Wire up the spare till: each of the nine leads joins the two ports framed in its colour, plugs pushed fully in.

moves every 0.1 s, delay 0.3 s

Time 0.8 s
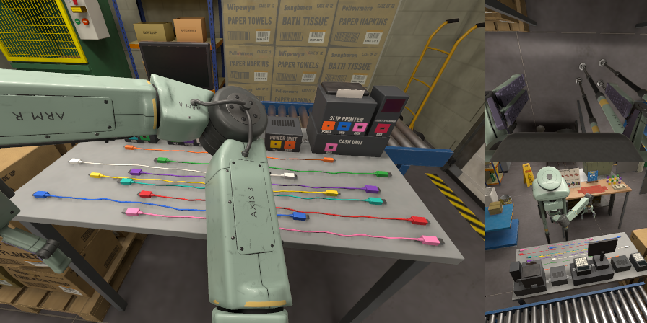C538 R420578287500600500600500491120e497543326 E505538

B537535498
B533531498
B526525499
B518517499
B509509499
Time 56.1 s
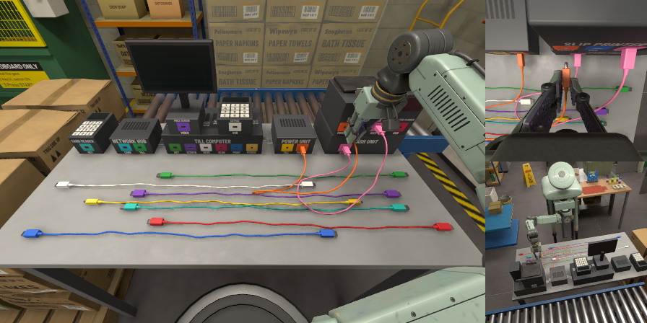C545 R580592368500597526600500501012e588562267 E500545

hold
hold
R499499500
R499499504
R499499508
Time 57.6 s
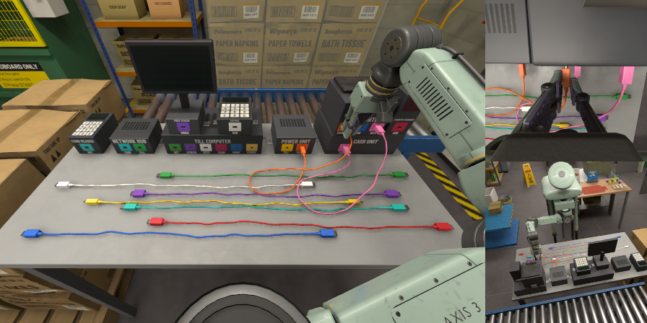C545 R580591375500597525600500500012e586562274 E500545

hold
R500500509
R500499504503500499500
R499499499501500499500e501496495
R499499499501500500500
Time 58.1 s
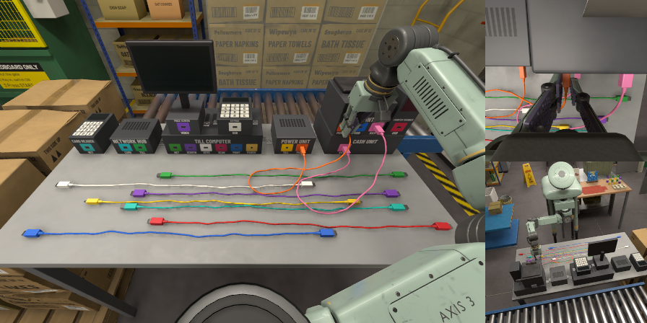C545 R580592376499597525600500500012e585563276 E500545

R499499499
hold
hold
R499499499500500500510
hold
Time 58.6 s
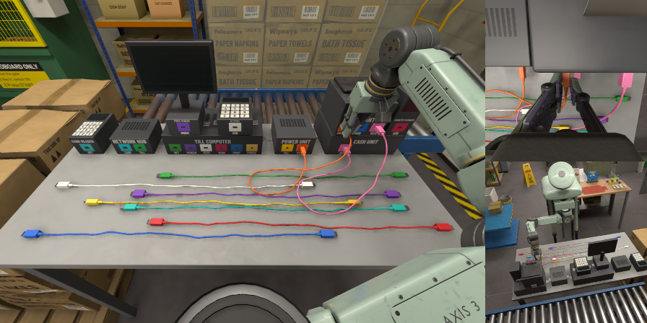C545 R580592375500597526600500500012e586562274 E500545

hold
hold
R501496498
R500488493
R499482485
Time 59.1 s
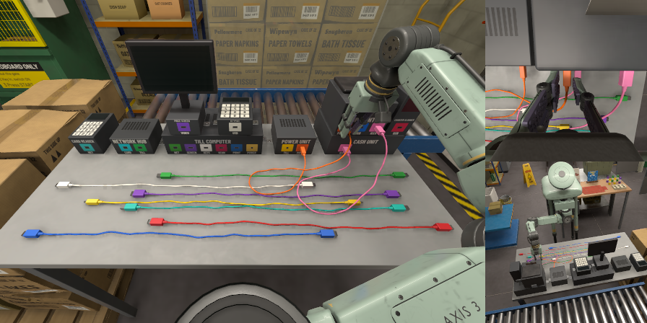C545 R579591375500597526600500500022e586562274 E500545

R498481475500499500500
R490484473500497500520e504493478
R477488479500493500500e502494485
R460491484499488501500e501498493
R447493486499484501500e500500500
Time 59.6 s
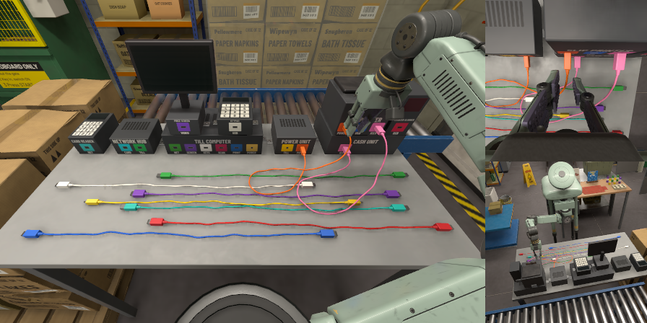C545 R579585369500596526600500501022e587560269 E500545

R439495486500482500500e499499504
R435498485500481500500e498499508
R436500486499481501500e497499513
R436500486499481501500e496500517
R435500486500481501500e494499521
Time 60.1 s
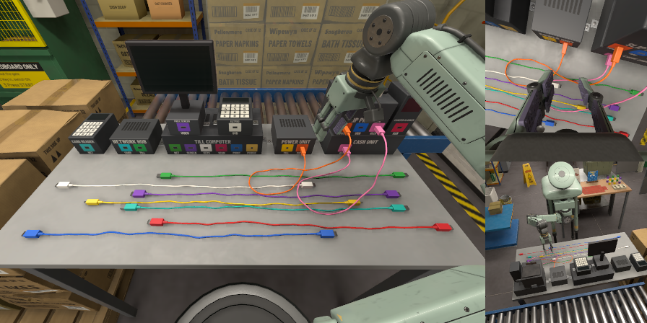C545 R553580358494596526596499527042e587558265 E500545

R436500486500481501500e492497524
R436500486499480501500e489494528
R436500486499481500500e486493532
R435500486500481501500e483494535
R435500485500480501500e480494537
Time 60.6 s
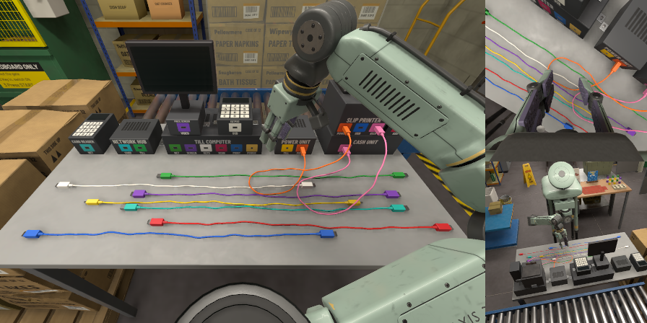C545 R522580351486596522583499556042e585557275 E500545

R437500486500481501500e476492538
R436500486500481501500e471491540
R436500485499481501500e467491540
R436500485500481501500e462491540
R437503486500481501500e459493538
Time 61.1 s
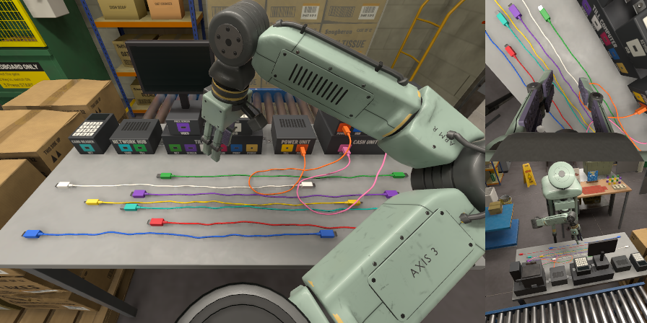C545 R484580342479597515555499583042e574553293 E500545

R438508486500482500500e456494536
R440517487500483501500e456501534
R445529488500484501500e460508531
R454538490500486501500e466514526
R463542492500488501500e472517521
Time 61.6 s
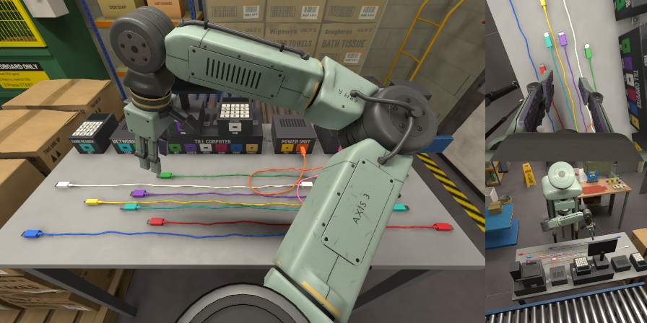C545 R453582335476597507526500597042e553547314 E500545

R473536494500492501500
R483524497501495501500
R491514498
R497505500500499500500
hold
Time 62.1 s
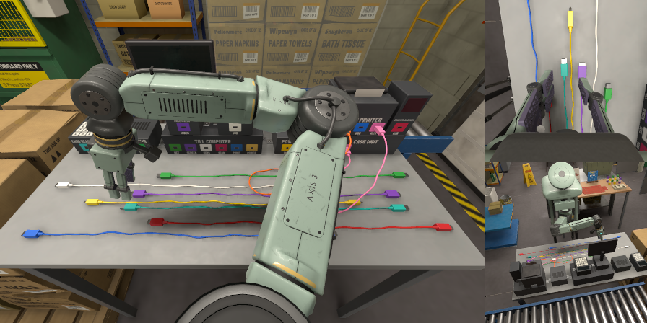C545 R430600329475597500502501600042e535553327 E500545

hold
hold
hold
R501510499500500500485
R502519498
R503523499e505510501
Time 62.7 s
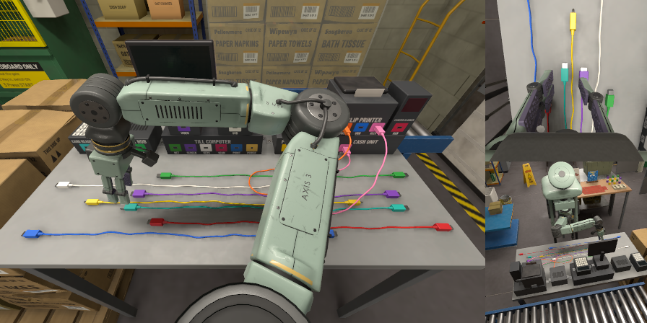C545 R427604329474597500499500600042e533555329 E500545

R502522499e506506500
R502520499
R501516499
R500513500
R500510500500501500473
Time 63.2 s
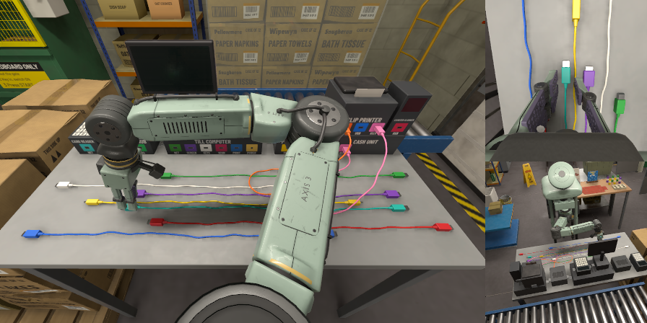C545 R428613328474597500499500600027e534559329 E500545

R500506500
hold
hold
hold
hold
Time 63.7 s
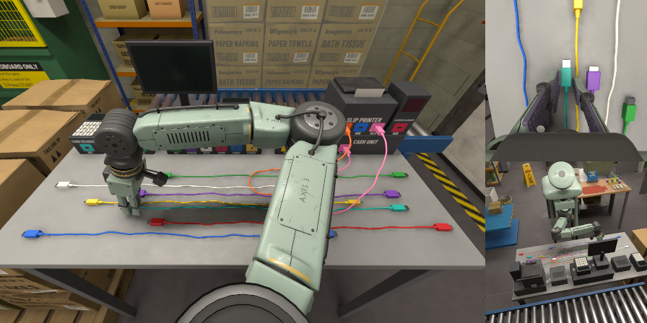C545 R428619328474597500500500600019e534562330 E500545

hold
hold
R500498500
R499490500
R496479500500500501500
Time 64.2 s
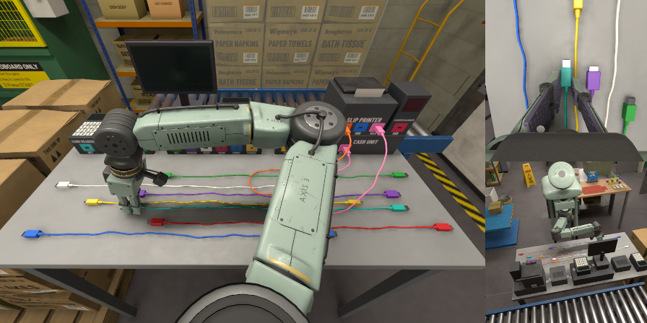C545 R428619328474597500500500600016e534562330 E500545

R487470500500501502500e491485500
R477466500500503503500
R464462500500504505500
R455459500501505507500e466483505
R451457500501506507500e462479503
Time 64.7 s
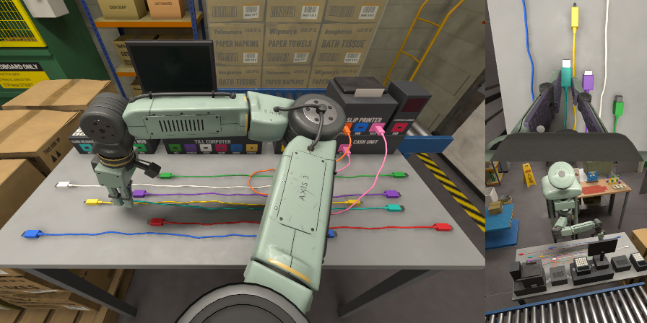C545 R426611328473596500501500600016e532558330 E500545

R451457500501506507500e462482501
R451456500501506508500e458495504
R451456501501506508500e457498503
R452458501502506507500e455498500
R451457500502506507500e453495496
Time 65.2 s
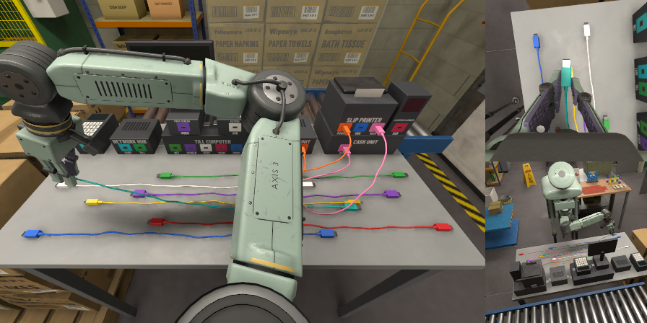C545 R399586328462592504512500599016e513548332 E500545

R451457500502506508500e452496494
R450455501502506508500e451493489
R451456501503506508500e450493485
R452457501503506508500e449495482
R456460500503506507500e452493478
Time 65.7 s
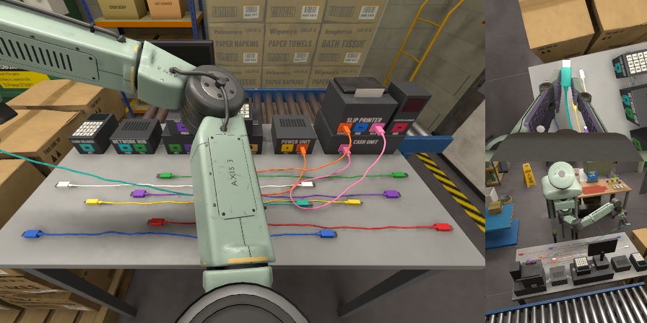C545 R373562328451587511522501597016e487547331 E500545

R460465501503506506500e457492476
R473478503502507504500e471495481
R488492506501508502500e485499490
R506510510500511499500
R520525513499515497500
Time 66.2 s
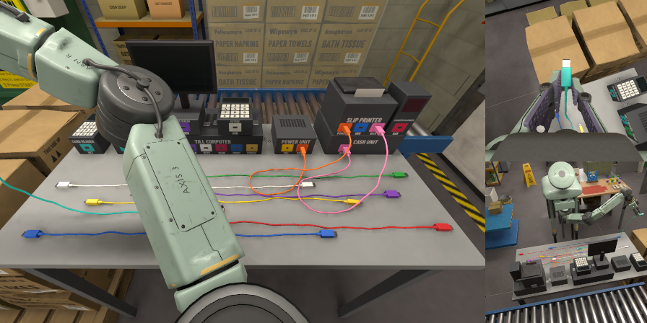C545 R349541328444580519533500594016e461543319 E500545

R531537517497519495500
R537544519495523493500
R540549520494525493500e522514517
R540548520494524493500e524508514
R542549520493525493500e523510513
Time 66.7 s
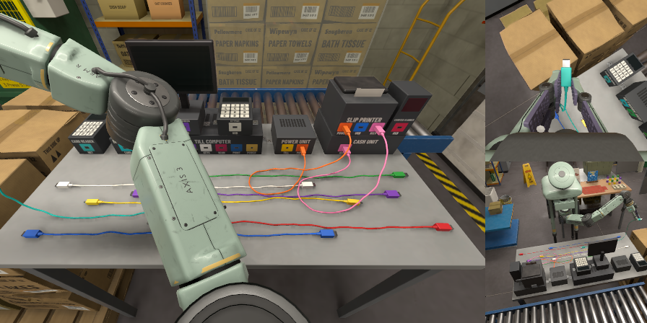C545 R355549333452582531554500584016e462545321 E500545

R541548520492525495500e520516513
R541549520492526495500e522521513
R541549520491526496500e522517511
R539547519491525497500e526510509
R538546519492524498500e526510508
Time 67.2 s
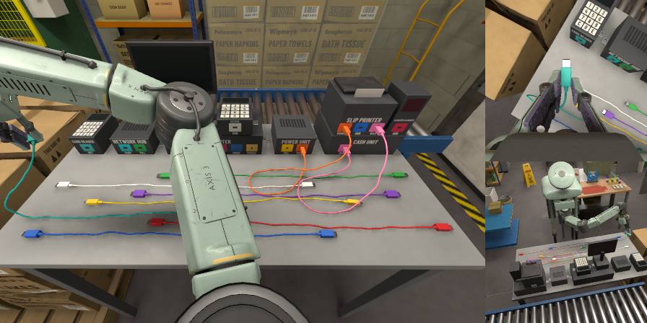C545 R379579346480591537589501546016e475553330 E500545

R530540520494519499500
R521534521495513499500
R513528523497508499500
R507523524499504500500
R503517520
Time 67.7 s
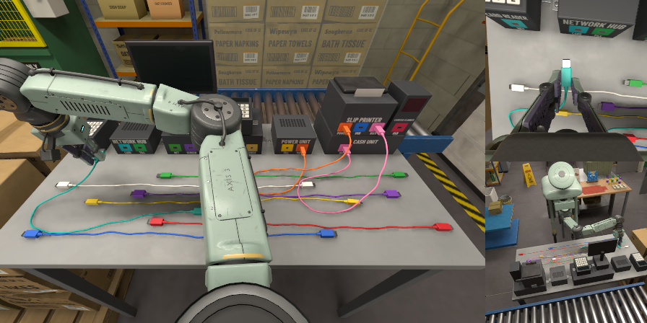C545 R398603356498596528600501506016e487561335 E500545

R501512516
R500506509500500500500
hold
hold
hold
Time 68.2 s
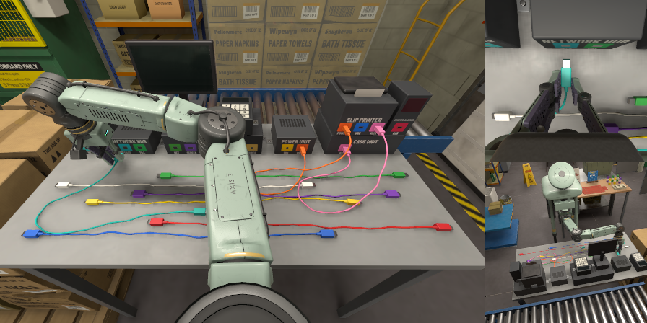C545 R401613367500597526600500500016e489568337 E500545

R500500504
R499500508e499495499
R499500509e499495499
R500499508e497500500
R500500507e498502500
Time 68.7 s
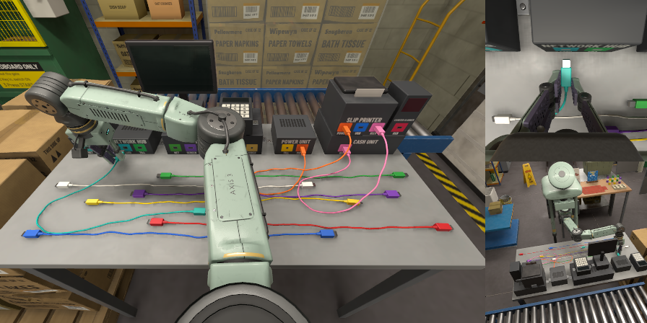C545 R401613369500597526600500500016e489569337 E500545

R500501507
R500500507
R500500509501500500500
R500500512502500500500
R500500513503500500500
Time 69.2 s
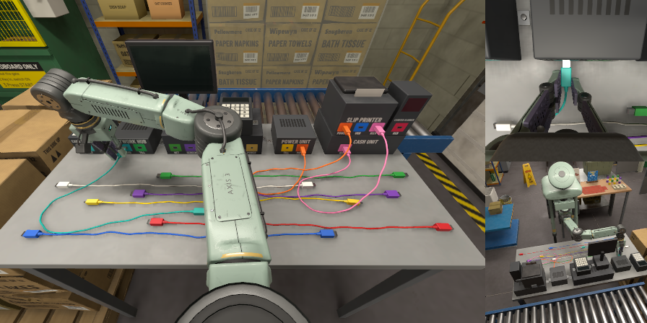C545 R401613373500597525600500500016e488568336 E500545

R500500515504500501500
R500501515505500501500
R500500512504500501500
R500500509
R500500504502500501500
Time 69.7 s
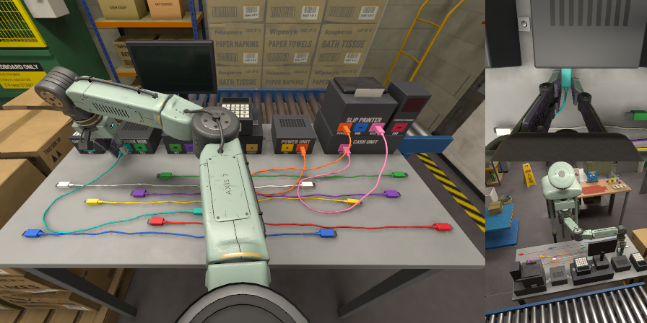C545 R401613376500597525600500500016e487568337 E500545

R500500500
R500500499
hold
R500499500500500500500
hold
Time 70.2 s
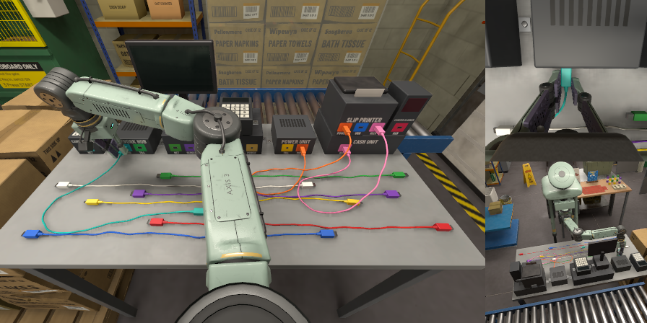C545 R401613375500596526600500501016e487568336 E500545

hold
hold
hold
R500499499500500500510
hold
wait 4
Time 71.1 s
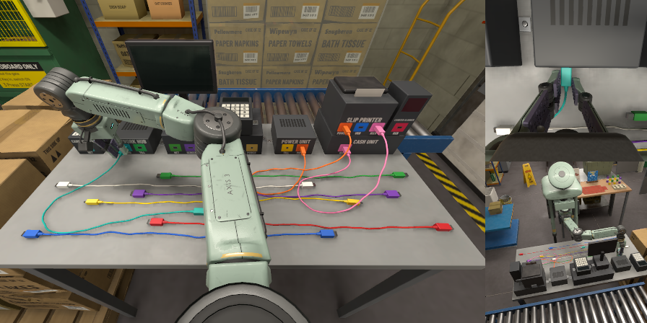C545 R401613375500596526600500501021e488569336 E500545

R500496498
R500489494e500491499
R500483486500501500500
R501482476
R507484472500504500516
R517489474500510500500e515489500
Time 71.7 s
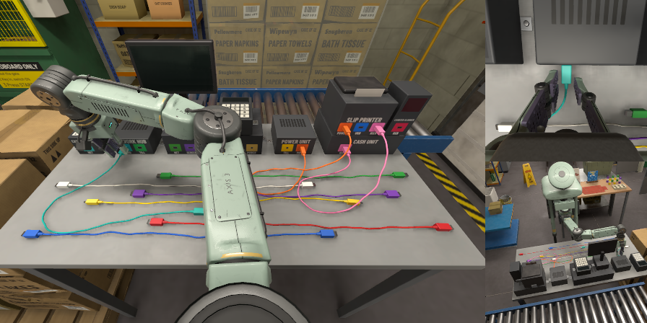C545 R401611373500596526600500501026e488567336 E500545

R528493475499517500500e523480498
R538496474499523500500e528482498
R543498473499526500500e531480496
R544500473499527500500e532476493
R544500473499527499500e531482493
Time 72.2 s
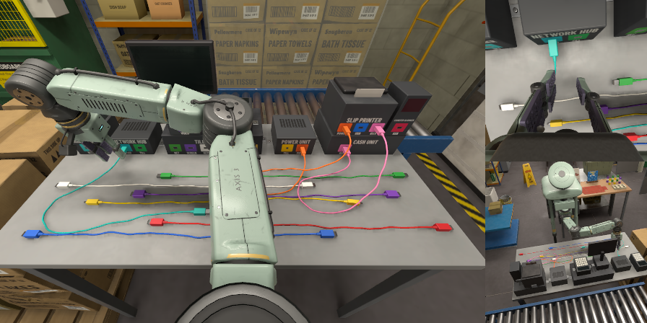C545 R408603360503596527599501486039e495560336 E500545

R545501473499528499500e531490494
R545502473499528500500e532493493
R544502473499527500500e533495492
R543501473498527500500e533495490
R545501473498528500500e535495488
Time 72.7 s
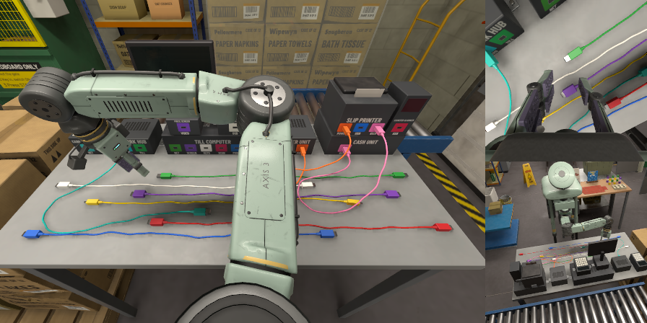C545 R429603347514596523584501445042e512551333 E500545

R542501475499526499500e533494487
R537501477499523499500e530494486
R529501482499519500500
R521501487499514500500
R511501493499507499500
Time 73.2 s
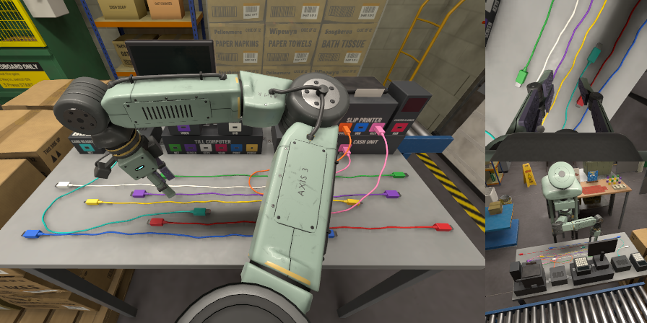C545 R455604331523597512542501409042e531548327 E500545

hold
hold
hold
R504508499500501500487e505495496
R509517499500502500500e509491492
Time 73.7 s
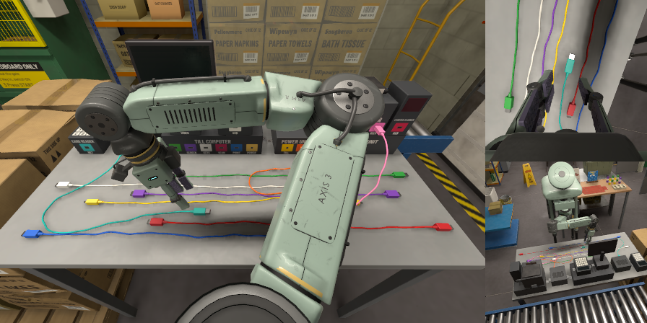C545 R464604325525597506523500403042e539546323 E500545

R510521499500503500500e508490491
R508522498e507489491
R505519499500501501500e503491493
R503516500e500493496
R501513500e498494498
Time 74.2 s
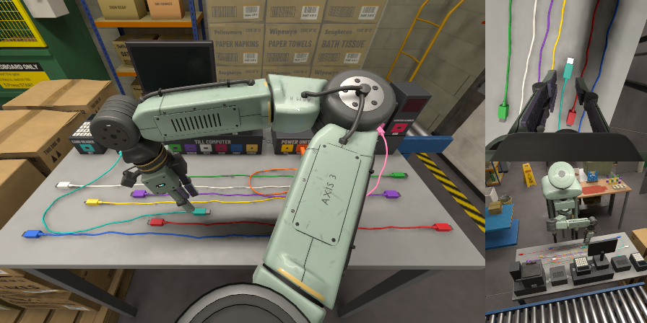C545 R467609325526597505521500402031e542544320 E500545

R500511500500500500471e497495499
R500506500
hold
hold
hold
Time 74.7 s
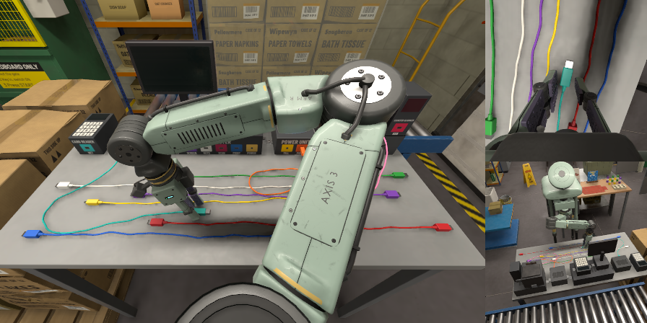C545 R469619324525597505519500402029e542540318 E500545

hold
hold
hold
R500498500
R499490500e502504501
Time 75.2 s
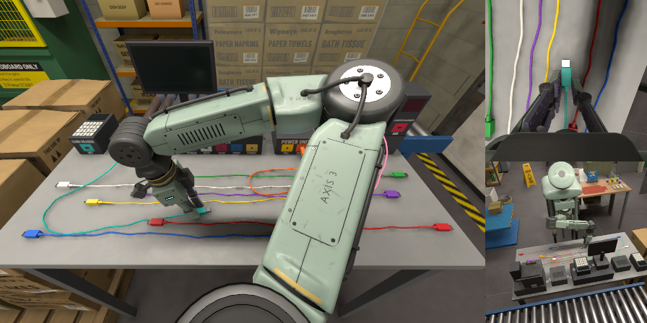C545 R469619324525597505519500402016e541540318 E500545

R498479500e503508502
R494470502500498500500e498501501
R488464504500495500500
R481455506500492499500
R475449508500490499500
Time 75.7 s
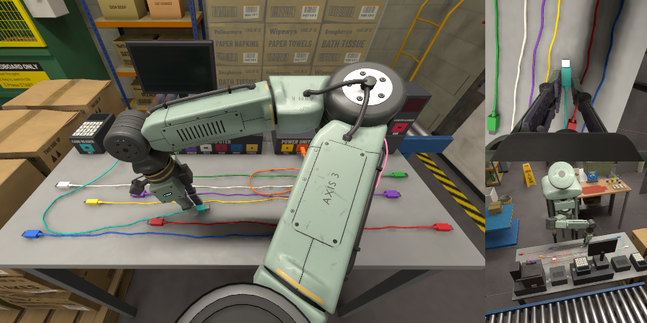C545 R468614324525597505519500402016e542541318 E500545

R472446509500489500500
R471446510500488500500
R467448511500487500500
R461452512501485500500
R454458515501482500500
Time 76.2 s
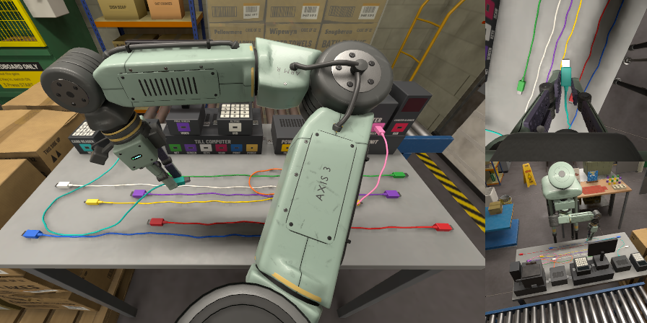C545 R458589328524597509534500406016e533534319 E500545

R450467517501480499500
R445477518501478500500
R441487519501476500500
R439494520501475500500e446505501
R438500520501475501500e447507498
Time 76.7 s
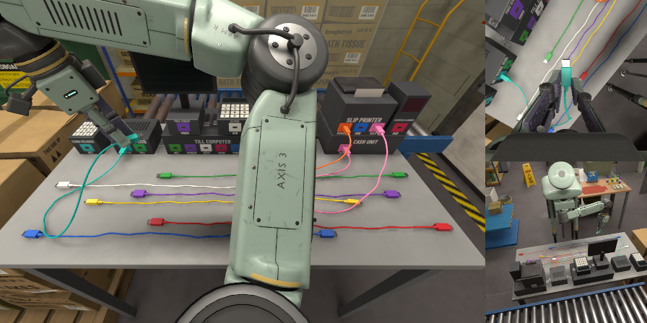C545 R438566334521597514557500418016e510528321 E500545

R439508520501476501500e451512498
R442516520501477501500e453516498
R446528518502478501500e460520499
R451539516502480501500e467524500
R459547514501484501500e475527503
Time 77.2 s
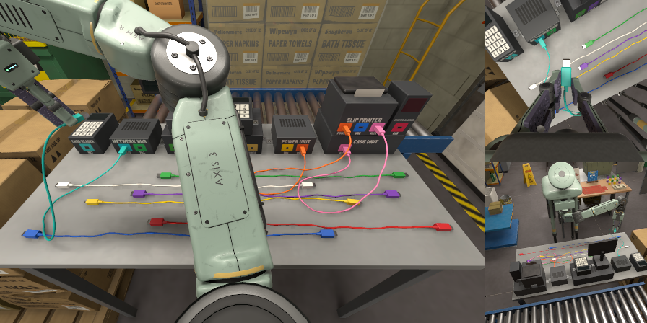C545 R406561344513597521587499451016e481532322 E500545

R465553512501486501500e480528505
R470556511501488501500e485529506
R474556511501489501500e486531506
R480549513500492501500e488527504
R486541517500494500500e490522501
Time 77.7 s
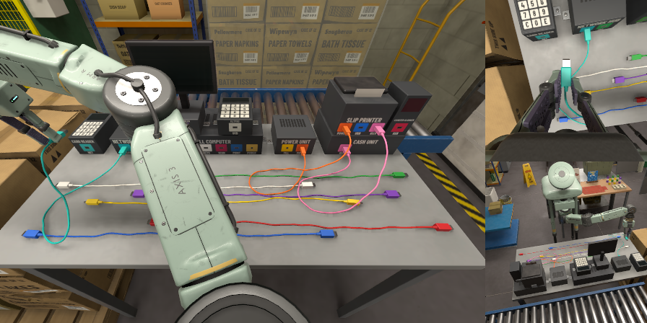C545 R379583353504597525599499486016e463545322 E500545

R491532520
R495525521501498501500
R498519519
R500513516
R500506509
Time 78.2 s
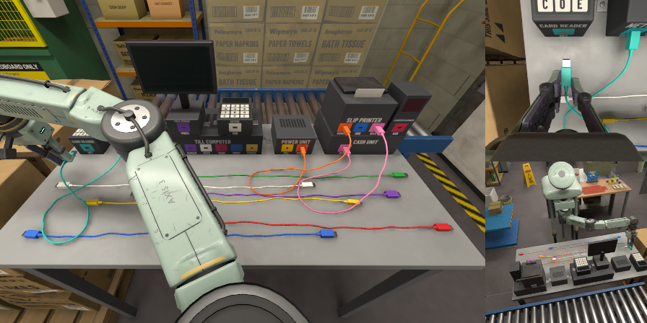C545 R369607361501597525600499499016e456558323 E500545

R500502503
hold
hold
R500500505
R500500509
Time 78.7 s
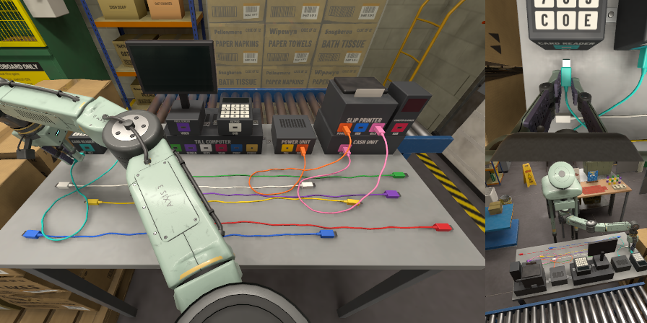C545 R368613367499597526600501500016e454562323 E500545

R500501510
R500500509
R500500507
R500500507
R500500508
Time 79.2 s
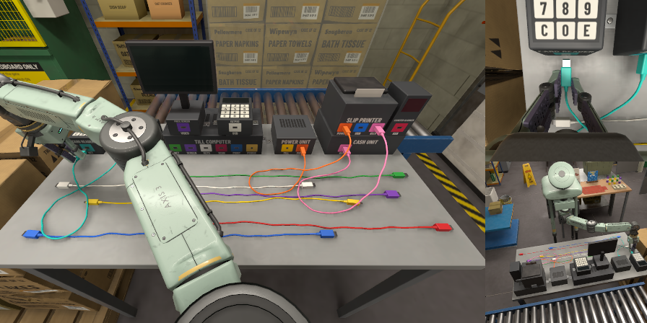C545 R369613370499597526600501500016e453563322 E500545

R500500509501500500500
R500501512502500500500
R500501514503500500500
R500501516504500500500
R500501515504500501500
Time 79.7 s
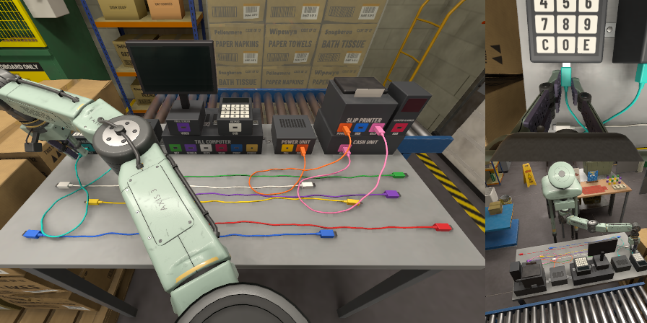C545 R369613374500597525600500500016e450564321 E500545

R500501513
R500501510503500501500
R500501505502500501500
R501500501501500501500
R501500500
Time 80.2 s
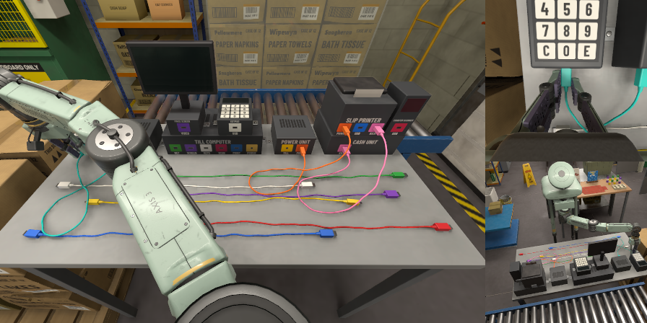C545 R368613376500597526600499500016e448565320 E500545

hold
hold
R501500501500501500510
hold
hold
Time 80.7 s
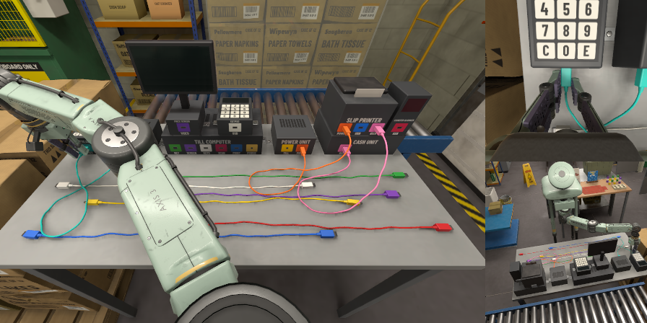C545 R368613375499597526600500501016e450564321 E500545

hold
R499499499
R499492495e501492499
R500484490
R501481482500499500500
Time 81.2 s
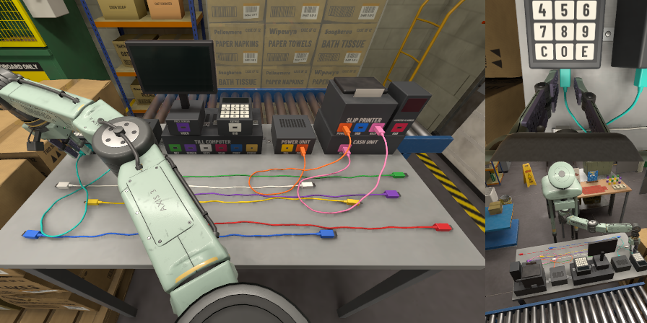C545 R369613375500597526600500500026e450564321 E500545

R503484475500498500516
R511488478500493500500
R521491484500487500500e537488517
R532495490499481499500e549491519
R540497493499476499500e557494520
